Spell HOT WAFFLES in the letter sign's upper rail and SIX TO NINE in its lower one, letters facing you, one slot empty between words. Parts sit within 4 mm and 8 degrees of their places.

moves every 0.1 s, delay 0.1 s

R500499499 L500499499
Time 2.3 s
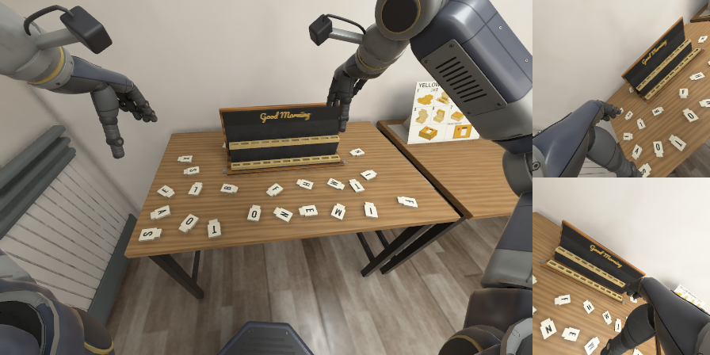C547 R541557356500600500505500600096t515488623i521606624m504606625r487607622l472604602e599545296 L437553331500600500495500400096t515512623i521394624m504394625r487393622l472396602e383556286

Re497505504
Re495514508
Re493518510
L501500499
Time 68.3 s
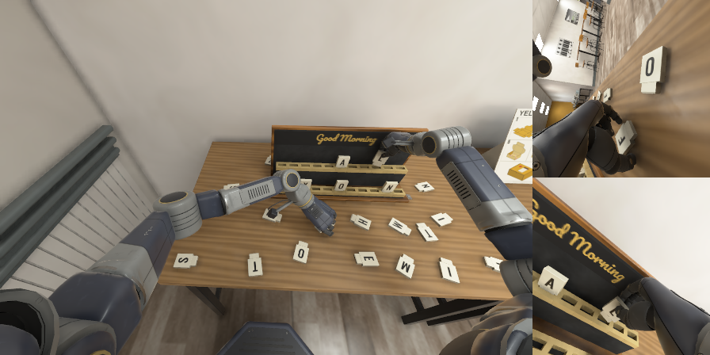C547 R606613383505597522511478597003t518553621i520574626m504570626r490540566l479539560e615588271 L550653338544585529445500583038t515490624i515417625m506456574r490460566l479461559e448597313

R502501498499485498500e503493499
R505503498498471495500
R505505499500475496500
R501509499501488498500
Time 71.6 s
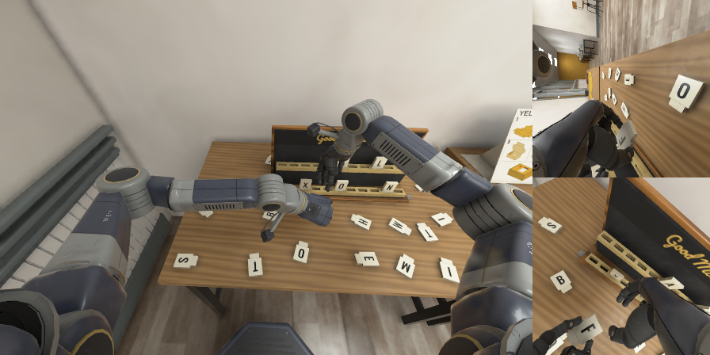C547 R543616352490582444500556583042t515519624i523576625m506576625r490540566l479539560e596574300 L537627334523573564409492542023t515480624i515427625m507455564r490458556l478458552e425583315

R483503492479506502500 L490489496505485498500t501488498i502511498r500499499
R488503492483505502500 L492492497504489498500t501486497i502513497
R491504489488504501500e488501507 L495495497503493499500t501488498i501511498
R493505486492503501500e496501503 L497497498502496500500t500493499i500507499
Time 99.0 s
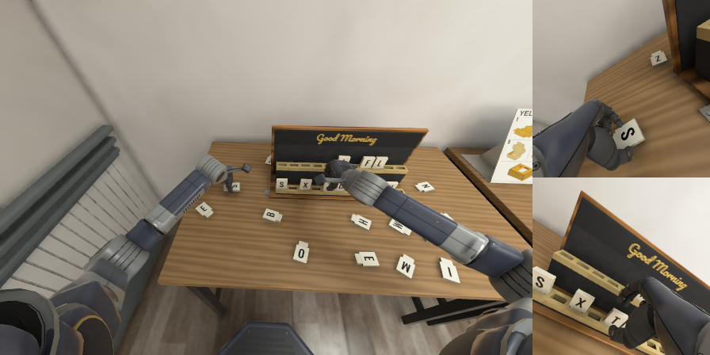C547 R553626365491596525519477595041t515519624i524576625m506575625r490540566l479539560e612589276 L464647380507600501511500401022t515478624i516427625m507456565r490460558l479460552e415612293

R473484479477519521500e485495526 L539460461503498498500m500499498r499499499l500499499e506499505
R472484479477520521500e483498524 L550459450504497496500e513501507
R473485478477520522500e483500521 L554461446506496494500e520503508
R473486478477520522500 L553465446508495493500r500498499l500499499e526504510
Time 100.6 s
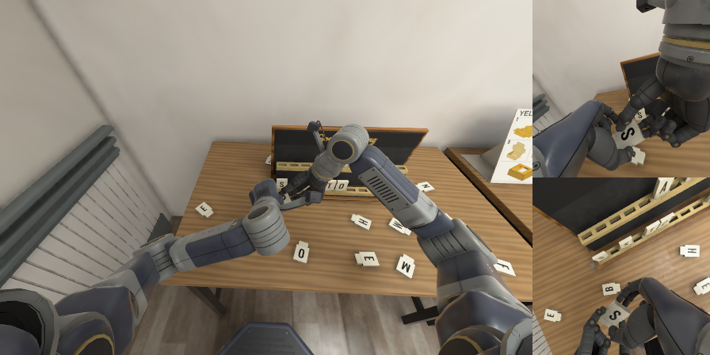C547 R514613339421560486551576539042t515518624i524576625m506575625r490540566l479539560e594597292 L508616338530589534534524409022t515479624i516427625m507455563r490457556l478458551e435618296

hold
Rt501506500i497493500m498494500
Rt501518500i497492500
Rt502523498
Rt503524496
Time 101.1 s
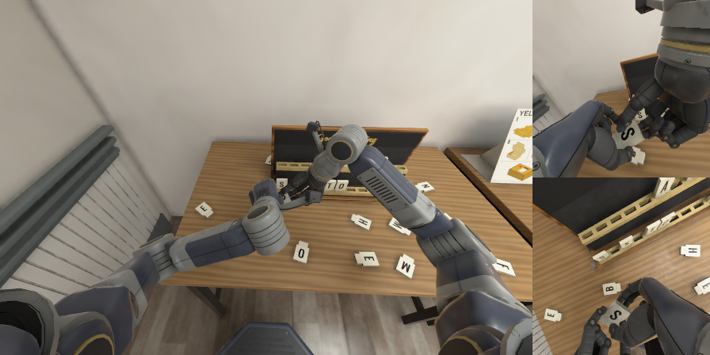C547 R514613339421560486551576539024t516530624i521569625m504570625r490540566l479539560e594597292 L508616338529589534534524409022t515479624i516427625m507455563r490457556l478458551e435618296

Rt503516496
hold
Rt501508497i500498500
Rt501511496i501496500m500498501
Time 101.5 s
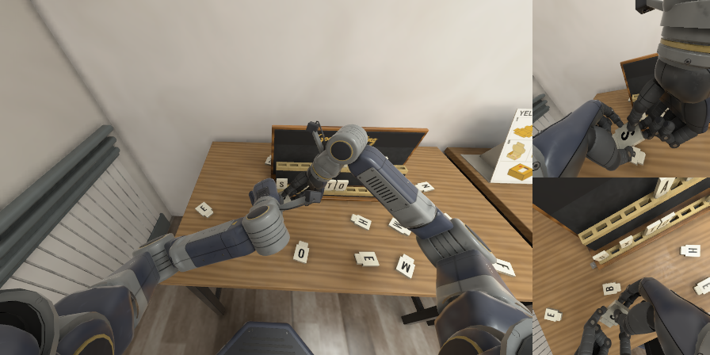C547 R514613339421560486551576540008t518547621i521569625m504570625r490540566l479539560e594597292 L508616338530589534534524409022t515479624i516427625m507455563r490457556l478458551e435618296

Rt501514494i501495500
Rt500515493i500492499m500496500
Rt500516492i499490498m500494499
Rt500515491i499488497m501493497 Lt502484496
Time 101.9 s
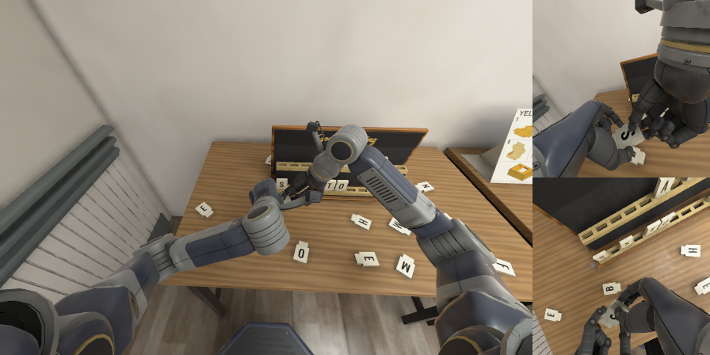C547 R514613339421560486551576540005t518550621i522570626m504570627r490540566l479539560e594597292 L508616338530589534534524409022t515478624i516427625m507455563r490457556l478458551e435618296

Lt502488498i501512498
Lt500496499i500504499
R500498499 L499498499t499501500i500499500
Lt499502500i500498500
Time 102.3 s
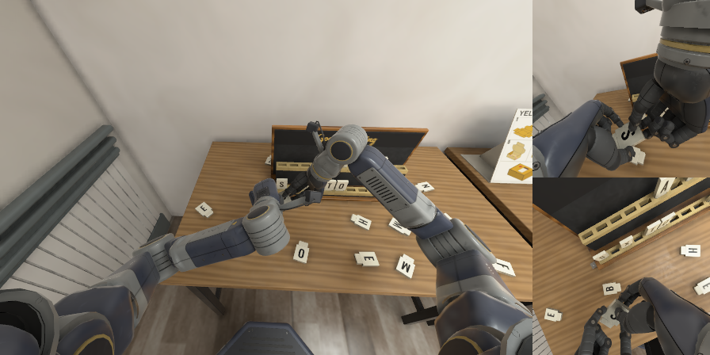C547 R514613339421560486551576540004t518550620i521569626m505570626r490540566l479539560e594597292 L508616338530589534534524409024t516479624i516426625m507455563r490457556l478458551e435618296

R500498499 L499497499t499503500i500497500
R503497500 L499495498t499504500i500496500
R506495501e505495499 L498491496t500509500i500493500m500501505r500502504l500502503
R510495502 L497488495t500507500m500501506r500501504l500501503
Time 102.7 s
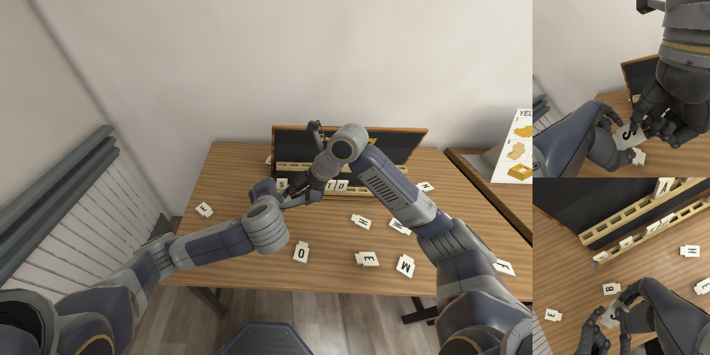C547 R515612340421560486551576540004t518550620i521569626m505570626r490540566l479539560e595596292 L508614337530589534534524409030t515484624i516422625m507455563r490457556l478458551e436617297

R514495503 L497486494m500500506r500502507l501502505
R519495505501499499500 L498489494500503501500m500500506l501501503
R524495506 L500494494500507501500m500500505r500500503
R533495510502498498500 L502499495500511502500m500500504r500500502l500500502e487499499
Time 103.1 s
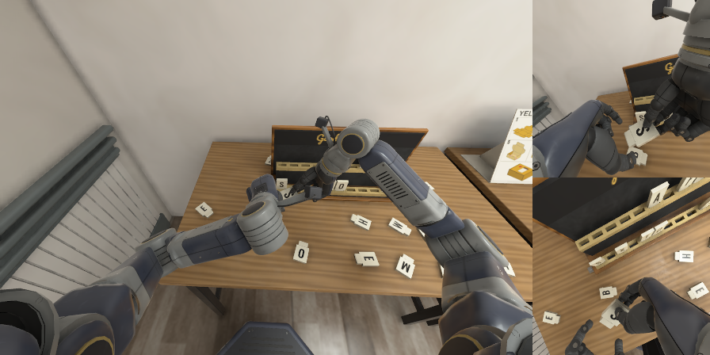C547 R522610342422561486552575541004t518550620i521569626m505570626r490540566l479539560e598595289 L507609335530589533531524408037t515489624i516417625m507456571r490460563l478460556e436616298

R543494513504497496500 L504504494499516503500r500500502e482500495
R556493517506495495500 L506507494499522503500r500500502l500500502e477503490
R566492520507494493500e521485485 L508509492499526503500l500500502e474503487
R573491522509492491500e521481485 L510511491499531505500e472501487
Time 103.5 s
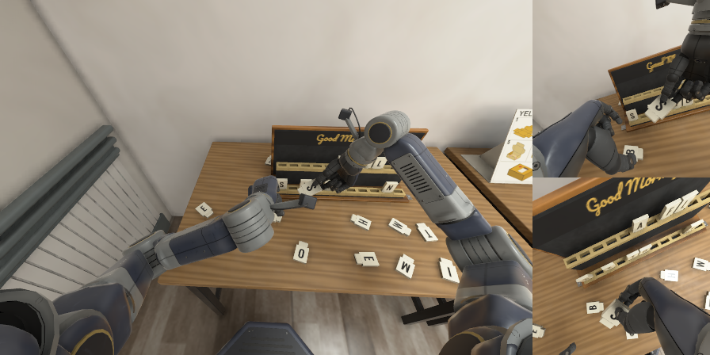C547 R544608349427566486553569549004t518550620i521569626m505570626r490540566l479539560e607590283 L509612333534591523503524403038t515490624i516417625m507456574r490460566l478460558e426616295

R577490523511490489500e519481486 L511513490499535505500l501500501e472496489
R576490523513489488500e515483487 L512514490499537505500e473491495
R572490522515488486500e513485488 L512515490499537505500e478486502
R567491520516487484500e511488488 L512516490498537505500
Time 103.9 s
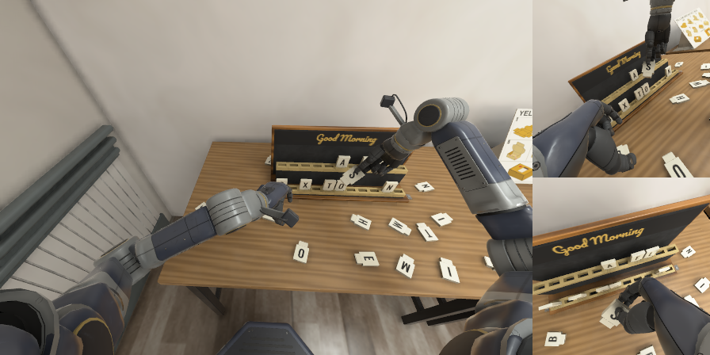C547 R579604359441580488554550567004t518551620i521569626m505570626r490540566l479539560e614582277 L515618328533594503451520415038t515490624i516417625m507456574r490459566l479460559e415612293

R562491519518485483500e509493487 L513517489498538505500
R556492517519483482500e507499486 L513518489499538505500
R551493514520483480500e506504485 L513519489499538506500
R544494512522483480500e505510482 L514520489499537506500e523489522
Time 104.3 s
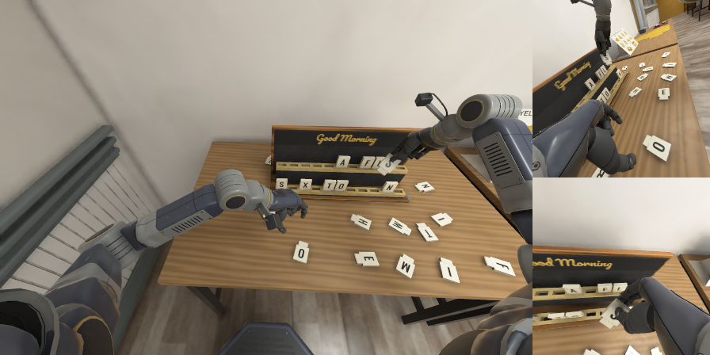C547 R607602368466594500544516588004t518551620i521569626m505570626r490540566l479539560e618581270 L520626323520597486411512456038t515490624i516417625m507456574r490459566l479460559e415603301

R537495510522482480500 L514519489498536505500e530494520
R529496507520483481500 L512517489498533504500e531493518
R521497506518485483500 L510516491499528504500
R514499506515487486500 L507516492500523503500
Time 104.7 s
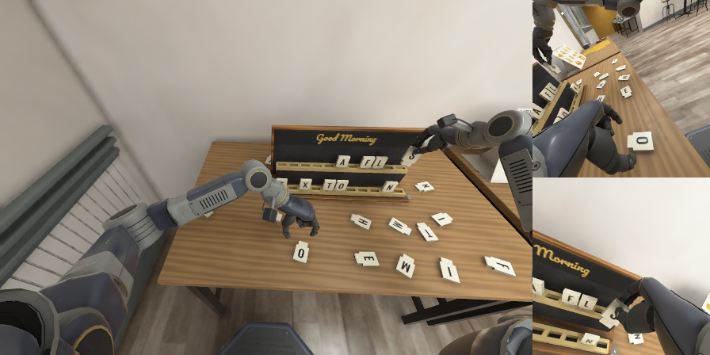C547 R624600373491597524518478596004t518551620i521569626m505570626r490540566l479539560e618587263 L525635318502597477400504507038t515490624i516417625m507456574r490459566l479460559e428600309

R510501508512490489500 L506515494500519502500
R507503511508493493500 L504516495500513502500
R503505513505496495500 L502516496500508501500
R500505510 L500512498500504501500
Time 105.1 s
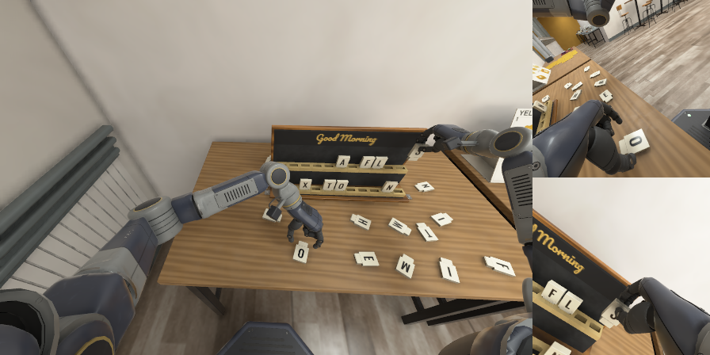C547 R630601378501592538501462592004t518551620i521569626m505570626r490540566l479539560e616591264 L527642316493597477405500532038t515490624i516417625m507456574r490459566l479460559e436600310

R499503506 L500506499
L499502499
Rt497501500i500496498m499498499
Ri499495498m499497499
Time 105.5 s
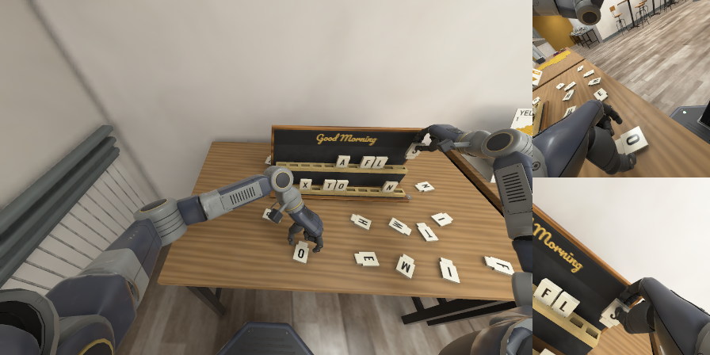C547 R630603381502592539500461592004t518551620i521570626m504570626r490540566l479539560e616591265 L528645315491597477406500534038t515490624i516417625m507456574r490459566l479460559e437600310

Rt496502499i499493497m499496498
R498499500t497505497i499492497m499495498
Rt499509495i500491498m500495498
Rt500513494i501492500m501495499
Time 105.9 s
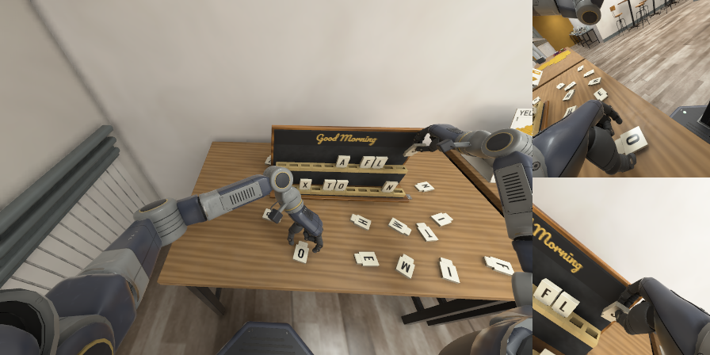C547 R630603381502592539500461592006t515547621i520567624m503569625r490540566l479539560e616591265 L528645315491597477406500534038t515490624i516417625m507456574r490459566l479460559e437600310

hold
hold
hold
R498502501495505501500 L498505500
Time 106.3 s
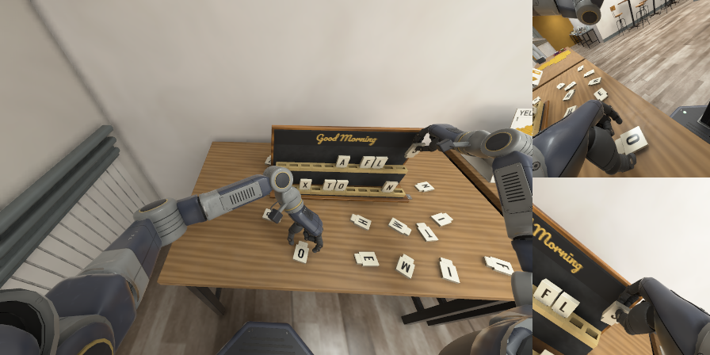C547 R630603381502592539500461592005t515548621i522567626m503570625r490540566l479539560e616591265 L528645315492597477406500534038t515490624i516417625m507456574r490459566l479460559e437600310

R497506504490510502500 L498511500
R496512505491510502500 L498514499e501503498
R497517503493507501500 L499514499e502502499
R499520500 L499512499
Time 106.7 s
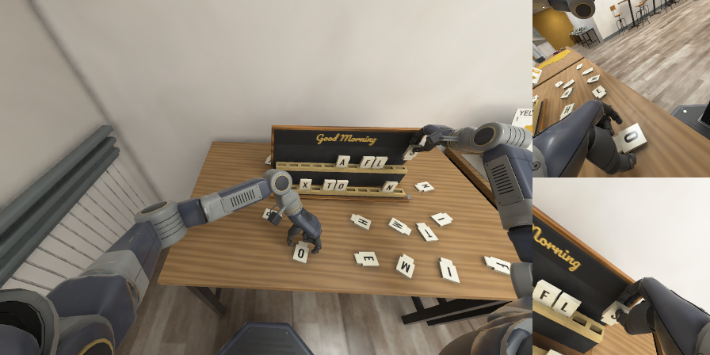C547 R629607382503596528512472595005t515548621i522567626m504570625r490540566l479539560e615588269 L527650315491597477406500534038t515490624i516417625m507456574r490459566l479460559e437602309

R499518499499501500500 L500508498
R499510498 L499504499
hold
hold
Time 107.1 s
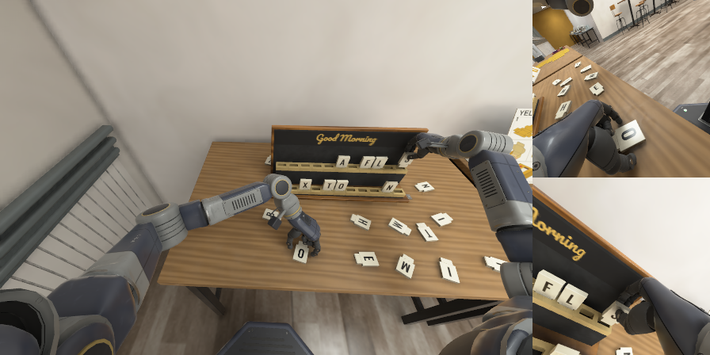C547 R629614382503597525514474596005t515548621i522567626m504570625r490540566l479539560e614590269 L528653316491597477406500534038t516490624i516417625m507456574r490459566l479460559e437603309

R499499499 Lt499500500i499499500
R499500499 L499501499
R499501499501500500500
R499503500e500500499
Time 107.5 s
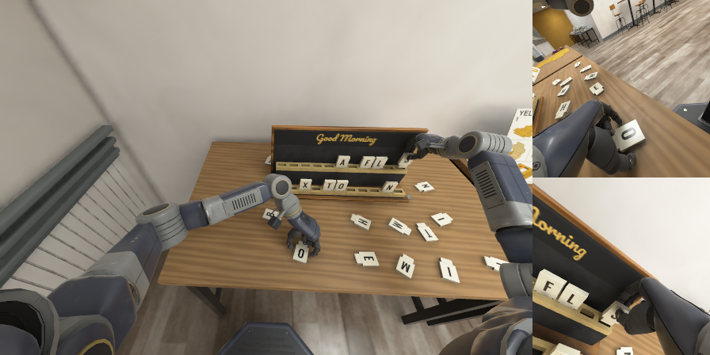C547 R629614382504597526514474596005t515548621i522567626m504570625r490540566l479539560e614591269 L528653316491597477406500534038t516490624i515417625m507456574r490459566l479460559e438603309

R499506500
R499509499 Li500499501
R499511499 Lt498500501
R499509499
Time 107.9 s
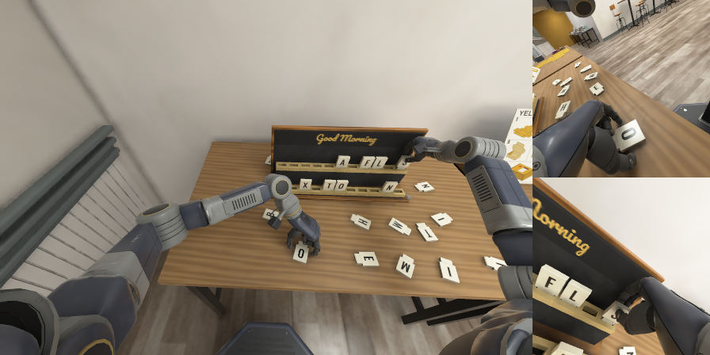C547 R629618383504596526514474595005t515548621i522567626m504570625r490540566l479539560e614592269 L528653316492597477406500534038t515490624i515417626m507456574r490459566l479460559e438603309

R498505499 L499501499500501500500i500499500
Lt500496499i501503499
Rt500505498i499500499m501498500 Lt500489499i501510499m500500497r500500498l500500498
Rt500508496i499502498 Lt501482498i501516498r500500497
